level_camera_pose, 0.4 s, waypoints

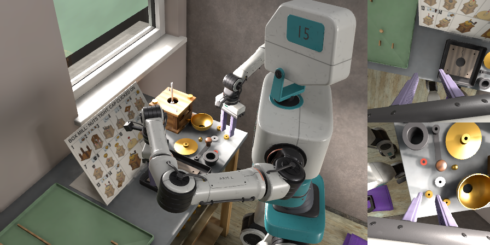R 194 1168 1312, -1 100 0, -66 -1 75, 38. L -91 1017 919, 0 100 0, 19 0 98, 61. Base. Camera 1215, 0 65 76, 100 0 0
R549792578499600500434499575038 L477754480500600500519500598061 B500500500

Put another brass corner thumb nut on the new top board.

R548800578499600500435499576038
